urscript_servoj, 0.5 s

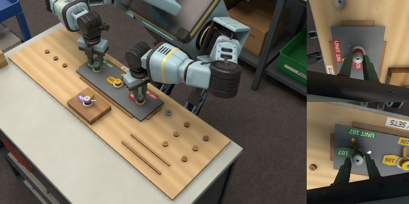R joints 125 37 -77 122 -80 101 -118, 409 -130 64, 0 0 -100, -40 91 0, 33. L joints 149 36 -104 122 -70 81 159, 406 129 64, 0 0 -100, 98 -22 0, 24. Torso joints 335. Base. Camera 1026 804 1097, -46 -45 -76, -70 72 0
servoj([2.1849, 0.6396, -1.3522, 2.1233, -1.3969, 1.7632, -2.0532]) # right
rq_move(178) # right
servoj([2.6059, 0.6362, -1.8230, 2.1327, -1.2236, 1.4079, 2.7705]) # left
rq_move(199) # left
set_torso([0.335])
set_base([0.000, 0.000, 0.0000])

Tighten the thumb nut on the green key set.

servoj([2.1926, 0.6426, -1.3647, 2.1238, -1.3951, 1.7533, -1.9386]) # right
rq_move(211) # right
servoj([2.5905, 0.6385, -1.8110, 2.1337, -1.2328, 1.4162, 2.6531]) # left
rq_move(213) # left
